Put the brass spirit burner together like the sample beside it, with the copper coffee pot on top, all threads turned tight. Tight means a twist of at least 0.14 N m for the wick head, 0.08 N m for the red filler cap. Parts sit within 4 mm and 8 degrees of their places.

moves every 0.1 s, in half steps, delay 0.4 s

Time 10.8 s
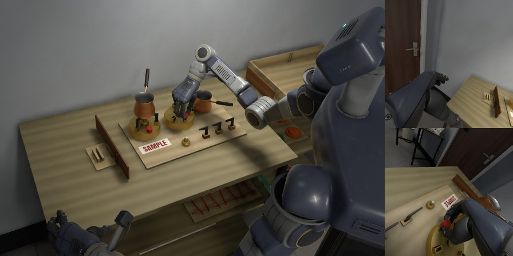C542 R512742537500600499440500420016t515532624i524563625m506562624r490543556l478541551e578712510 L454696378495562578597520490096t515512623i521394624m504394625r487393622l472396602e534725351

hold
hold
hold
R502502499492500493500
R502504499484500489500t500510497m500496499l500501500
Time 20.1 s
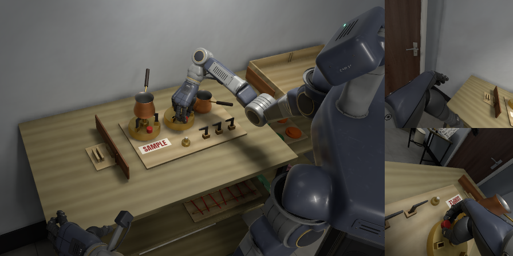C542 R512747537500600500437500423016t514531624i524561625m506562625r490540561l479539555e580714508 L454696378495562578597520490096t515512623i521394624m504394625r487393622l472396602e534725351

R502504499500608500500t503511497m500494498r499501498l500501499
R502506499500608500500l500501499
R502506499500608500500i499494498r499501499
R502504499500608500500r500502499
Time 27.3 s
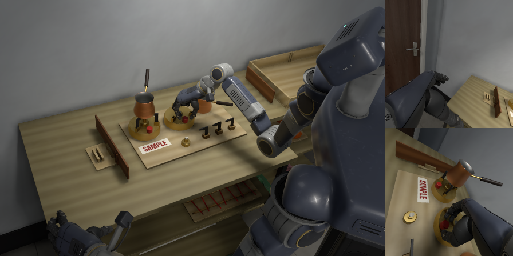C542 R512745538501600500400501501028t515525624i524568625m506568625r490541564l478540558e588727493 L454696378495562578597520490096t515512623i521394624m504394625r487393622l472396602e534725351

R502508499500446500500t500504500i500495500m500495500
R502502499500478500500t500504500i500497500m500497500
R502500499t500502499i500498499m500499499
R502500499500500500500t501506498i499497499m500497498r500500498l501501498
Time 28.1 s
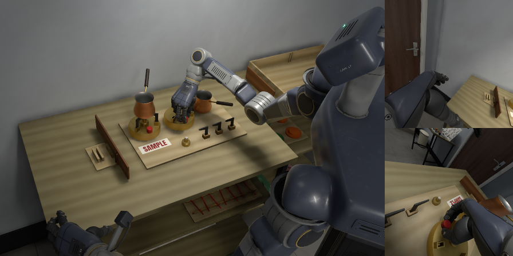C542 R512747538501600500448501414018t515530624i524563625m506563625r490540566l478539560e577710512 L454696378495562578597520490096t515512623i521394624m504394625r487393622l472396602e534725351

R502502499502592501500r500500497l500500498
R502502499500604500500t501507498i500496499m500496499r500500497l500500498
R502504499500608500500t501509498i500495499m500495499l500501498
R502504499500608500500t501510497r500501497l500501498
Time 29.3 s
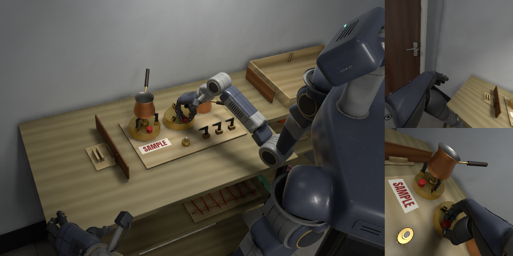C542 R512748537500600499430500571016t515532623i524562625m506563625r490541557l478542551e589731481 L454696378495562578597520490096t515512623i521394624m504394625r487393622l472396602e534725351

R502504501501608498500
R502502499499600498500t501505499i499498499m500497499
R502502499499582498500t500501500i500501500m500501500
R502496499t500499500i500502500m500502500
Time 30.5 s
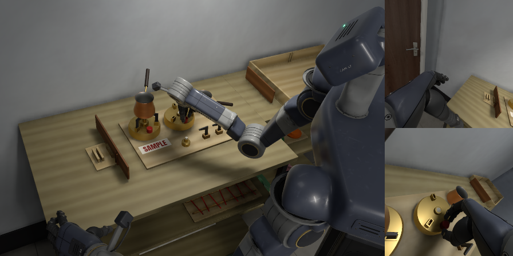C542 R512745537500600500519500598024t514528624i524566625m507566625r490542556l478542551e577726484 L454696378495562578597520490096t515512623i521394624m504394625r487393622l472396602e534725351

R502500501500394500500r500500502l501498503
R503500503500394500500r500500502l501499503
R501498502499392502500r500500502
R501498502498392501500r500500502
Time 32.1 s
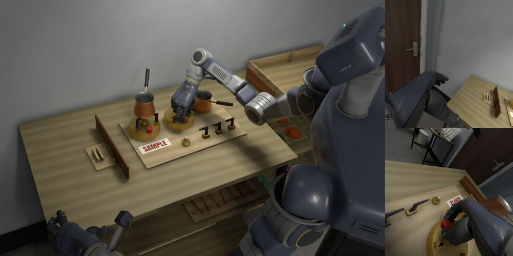C542 R512747538500600500449500414019t515529624i524563625m507563625r490540566l478539560e577710512 L454696378495562578597520490096t515512623i521394624m504394625r487393622l472396602e534725351

R502502499500568500500t501509498i500494499r500500497l501500497
R502502499500590500500t501507498i500495499r500500497l501500497
R502502499500604500500t501508498i499494499
R502504499500608500500t501510497m500495498r500500497l500500498
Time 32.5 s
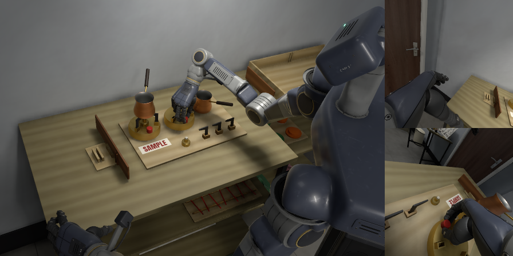C542 R512747538500600500437500423017t515531624i523563625m506562625r490540563l479539557e580713510 L454696378495562578597520490096t515512623i521394624m504394625r487393622l472396602e534725351

R502504499500608500500t501511497l500500498
R502504499500608500500t502511497r500501497l500500498
R502504499501608498500l500501498
R502504499501608498500
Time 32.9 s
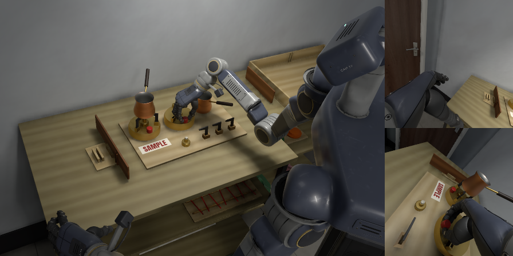C542 R512748538500600500401500486016t515531624i524562625m506562624r490540560l479539554e588725495 L454696378495562578597520490096t515512623i521394624m504394625r487393622l472396602e534725351

R502504499501606498500
R502504499501606498500i499494498r499501499l500501499
R502504499501608498500
R502504499501610498500e442480520
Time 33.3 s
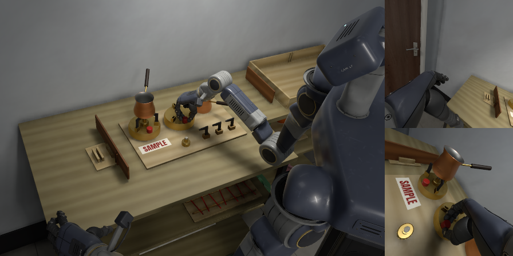C542 R512748537500600499423501564016t515531624i523562625m506562624r490541557l479540552e590730482 L454696378495562578597520490096t515512623i521394624m504394625r487393622l472396602e534725351

R502504499501610498500r500502499l500501499
R502504501501608498500
R502502499501598498500t501505499i500497500m500498500r500501500
R502502499501582498500t500501500i500501500m500501500r500499501l500499501
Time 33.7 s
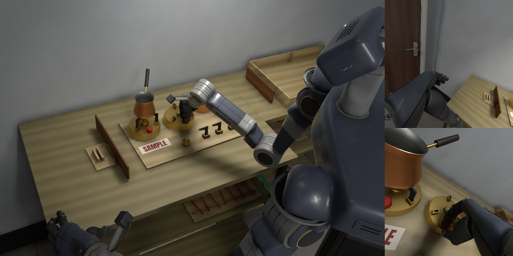C542 R512748537499600499494501600016t515531624i523562625m507562624r490541556l478541551e581728483 L454696378495562578597520490096t515512623i521394624m504394625r487393622l472396602e534725351

R502496499t500499500i500502500m500502500
R502488499499484498500t500498500i500503500m500503500
R504486501498438499500t501497500i500503500
R504488501500410500500
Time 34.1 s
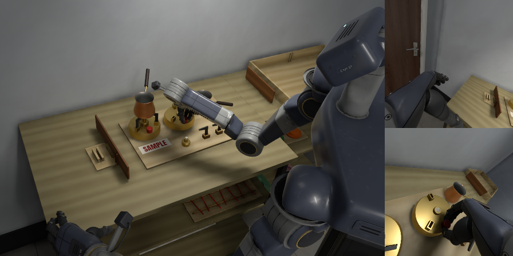C542 R512748537499600501562500578017t515530624i524562625m507562625r490542556l478542551e565720486 L454696378495562578597520490096t515512623i521394624m504394625r487393622l472396602e534725351

R502492499500396500500i500502500m500502500r500499502l501500502
R502498499500392500500t500499500m500502500r500499504l501499504
R502500501500394500500i500501500l500499503
R502500501500394500500m500501500r500499506l501499505e553514497
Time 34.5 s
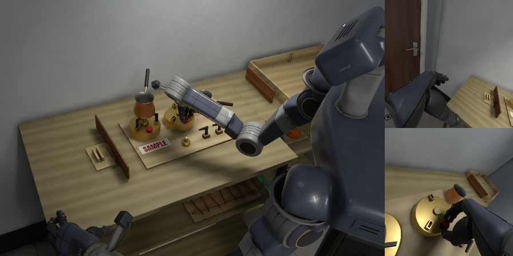C542 R512746537500600500529500596023t515527624i524566625m507565625r490542557l478541552e573724485 L454696378495562578597520490096t515512623i521394624m504394625r487393622l472396602e534725351

R502498501500394500500
R502500501500394500500r500500504l501500504
R501500502499392502500l500500502
R501500502499392502500r500500501
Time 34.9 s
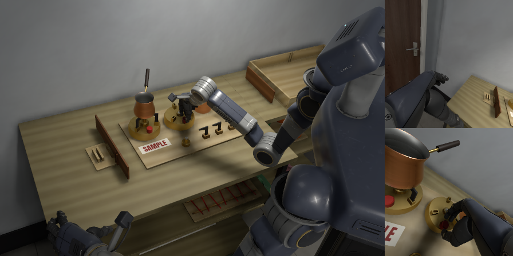C542 R512745537501600500450501586026t515527624i524567625m507567625r490540562l478540556e587730483 L454696378495562578597520490096t515512623i521394624m504394625r487393622l472396602e534725351

R501500502500392500500
R502498501498392499500
R502500501498392499500t500499500
R502502501500394500500
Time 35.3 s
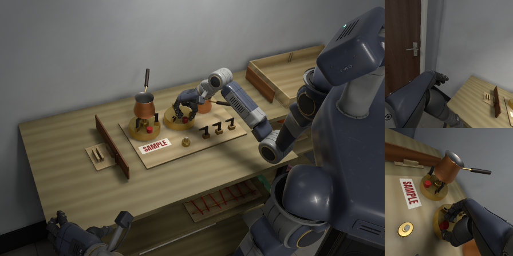C542 R512745537500600500402500522026t515527624i524567625m507567625r490540566l479539559e590728489 L454696378495562578597520490096t515512623i521394624m504394625r487393622l472396602e534725351

R502504499500402500500t500504500i500495500m500496500
R501508498498418499500t500504500
R501508498500446500500i500495500m500496500
R502502499499476502500t500503500m500497500
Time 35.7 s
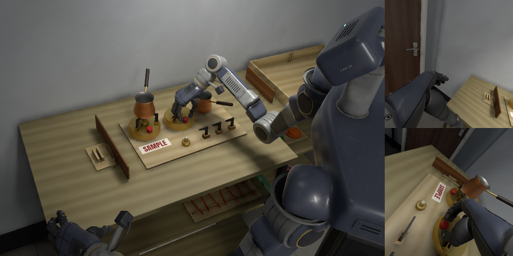C542 R512746538500600501417501444027t515526624i524567625m507567625r490540566l479539560e583718506 L454696378495562578597520490096t515512623i521394624m504394625r487393622l472396602e534725351

Rt500501500m499500500
Rt500506499i499497499m500499500r500501498l500500498
Rt501508498i499496499m500498499r500500497l501500497
R502502501502516499500t501506499i499497499r500500497
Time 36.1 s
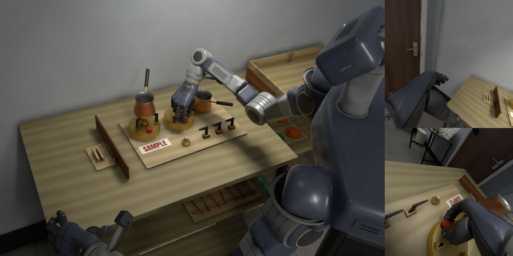C542 R512747538500600500449500414019t515529624i524563626m507563625r490540566l479539560e577709513 L454696378495562578597520490096t515512623i521394624m504394625r487393622l472396602e534725351

R501502498502540499500i500496499m500497499r500500497l501501497
R502504499500568500500t500504499r500500497
R502504501500590500500i500497499m500498500l500500498
R502504501500602500500t501504499m500499500r500501498l500500498
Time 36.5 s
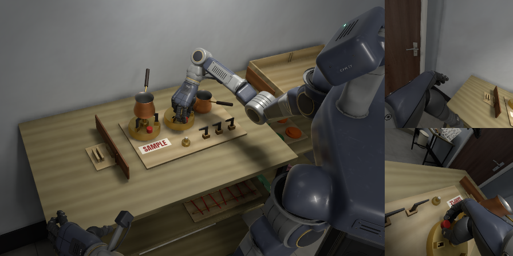C542 R512747538500600500445500417017t515531624i524563626m506563625r490540563l479539557e578710512 L454696378495562578597520490096t515512623i521394624m504394625r487393622l472396602e534725351

R502504499500606500500l500500499
R502504499500608500500t502503500i499498500r500501500
R502504499500608500500l500500501
R504504499500606500500r499500501
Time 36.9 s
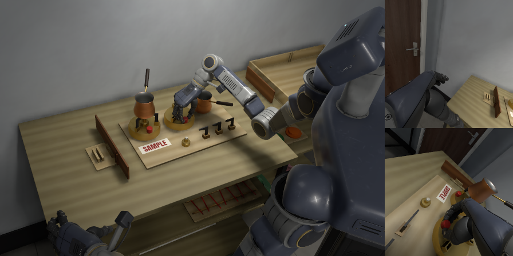C542 R512748538501600500406501465017t514530624i524562625m506562625r490540560l479540554e586722500 L454696378495562578597520490096t515512623i521394624m504394625r487393622l472396602e534725351

R504504499500606500500l500500501e508514461
R502504499500606500500t502502499r500500501l500500501
R502504499500606500500r500500501
R502504499501606498500m500499500
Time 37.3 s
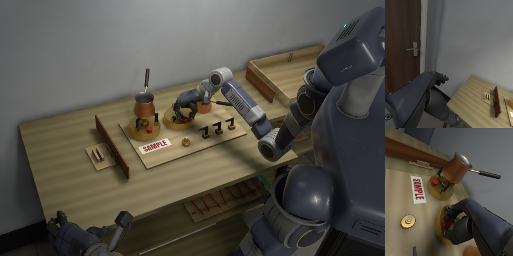C542 R512748538501600499410501544017t515530624i524562626m506562625r490541560l479540554e590730485 L454696378495562578597520490096t515512623i521394624m504394625r487393622l472396602e534725351

R502504499501608498500r500500501l501500501
R502502499501608498500
R502500499501606498500
R502500499502596501500t500501500i500499500m500499500
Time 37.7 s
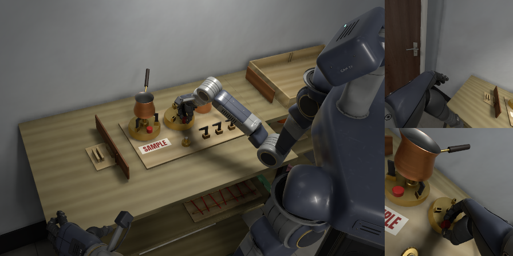C542 R512748537500600499469501595018t515530624i524562626m506562625r490541561l478540555e585729483 L454696378495562578597520490096t515512623i521394624m504394625r487393622l472396602e534725351

R502498499502580501500t499500500i500501500m500499500l500500499
R502494499t500498500i500503500m499501500
R501486498500486500500t500497500i500504500m499502499
R502484501499442502500t500496500i500504500m500503499
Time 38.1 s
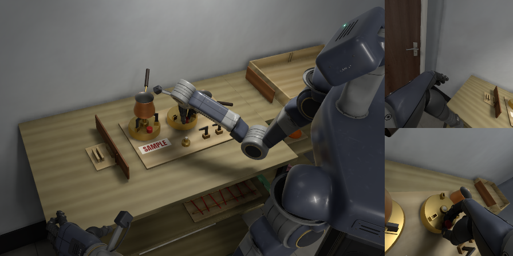C542 R512748537500600500546500589018t515530624i524561626m507563626r490541562l479540556e569723486 L454696378495562578597520490096t515512623i521394624m504394625r487393622l472396602e534725351

R504488501498416501500t500499500e565532499
R504492501500404500500i500503500m500502500l500500501e573532495
R502496501500400500500t501500500r500500502l500500502e569530487
R501500498500400500500t500499500
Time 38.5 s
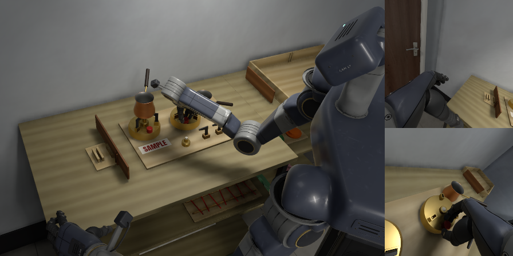C542 R512747537500600500550500587023t515528624i524565626m506565625r490541562l479540555e566721486 L454696378495562578597520490096t515512623i521394624m504394625r487393622l472396602e534725351

R500504500500400500500r500499503l500500502
R502506501501410502500t500504500i500494500m500495500r500499503l501499503
R504510501501426502500
R504508501502448501500i500494499m500495500r500500501
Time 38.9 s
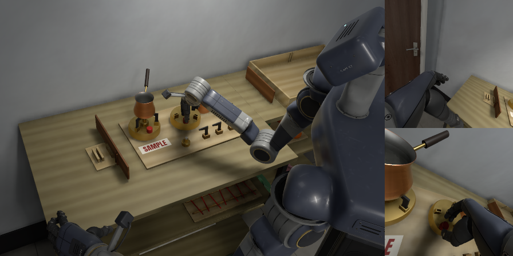C542 R512745537501600499470501595026t515527624i524568626m506567625r490541563l478540557e584729483 L454696378495562578597520490096t515512623i521394624m504394625r487393622l472396602e534726350

R503506503500476500500t500501499i500499499m500500499r500500499l500500499
R501502502m500501500r500500498
Rr500500497l500500498
Rt499502500m500501500l500501498
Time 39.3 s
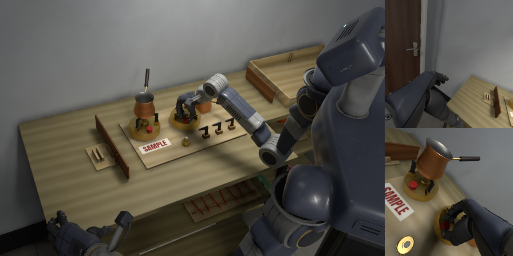C542 R513747537500600500423500564020t516528624i524562625m506563625r490540566l479539560e590731483 L454696378495562578597520490096t515512623i521394624m504394625r487393622l472396602e534725351

R502500501r500501498
hold
hold
hold
hold
